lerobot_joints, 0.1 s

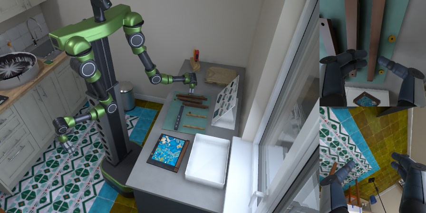R joints 100 -20 125 -20 -95 -100, 43 -495 196, 32 -13 -94, 95 0 32, 84, tips 0 -51 146, 12 50 147, -12 50 147. L joints 55 13 67 -38 -63 -109, 315 656 66, 0 0 -100, -39 92 0, 21, tips 0 20 130, 12 -19 131, -12 -19 131. Torso joints 799. Base. Camera 1147 -840 1443, -47 57 -67, 79 61 -3
{"right_j1.pos": 99.6, "right_j2.pos": -19.7, "right_j3.pos": 124.9, "right_j4.pos": -20.1, "right_j5.pos": -95.1, "right_j6.pos": -99.8, "right_grip.pos": 67, "right_thumb_x.pos": 0.0, "right_thumb_y.pos": -50.9, "right_thumb_z.pos": 145.7, "right_index_x.pos": 11.5, "right_index_y.pos": 50.2, "right_index_z.pos": 147.0, "right_middle_x.pos": -11.5, "right_middle_y.pos": 50.1, "right_middle_z.pos": 147.0, "left_j1.pos": 54.7, "left_j2.pos": 13.3, "left_j3.pos": 67.0, "left_j4.pos": -37.9, "left_j5.pos": -62.5, "left_j6.pos": -109.2, "left_grip.pos": 17, "left_thumb_x.pos": 0.0, "left_thumb_y.pos": 19.6, "left_thumb_z.pos": 129.9, "left_index_x.pos": 11.5, "left_index_y.pos": -19.4, "left_index_z.pos": 130.5, "left_middle_x.pos": -11.5, "left_middle_y.pos": -18.5, "left_middle_z.pos": 130.6, "t1.pos": 799.1, "forward.pos": 0.0, "left.pos": 0.0, "turn_left.pos": 0.0}

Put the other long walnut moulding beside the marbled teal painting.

{"right_j1.pos": 99.6, "right_j2.pos": -19.8, "right_j3.pos": 125.0, "right_j4.pos": -20.1, "right_j5.pos": -95.1, "right_j6.pos": -99.8, "right_grip.pos": 67, "right_thumb_x.pos": 0.0, "right_thumb_y.pos": -50.5, "right_thumb_z.pos": 145.8, "right_index_x.pos": 11.5, "right_index_y.pos": 50.5, "right_index_z.pos": 147.0, "right_middle_x.pos": -11.5, "right_middle_y.pos": 49.8, "right_middle_z.pos": 146.8, "left_j1.pos": 54.6, "left_j2.pos": 14.4, "left_j3.pos": 61.3, "left_j4.pos": -39.9, "left_j5.pos": -58.7, "left_j6.pos": -105.4, "left_grip.pos": 17, "left_thumb_x.pos": 0.0, "left_thumb_y.pos": 19.5, "left_thumb_z.pos": 129.9, "left_index_x.pos": 11.5, "left_index_y.pos": -19.5, "left_index_z.pos": 130.4, "left_middle_x.pos": -11.5, "left_middle_y.pos": -18.6, "left_middle_z.pos": 130.5, "t1.pos": 799.0, "forward.pos": 0.0, "left.pos": 0.1, "turn_left.pos": 0.0}
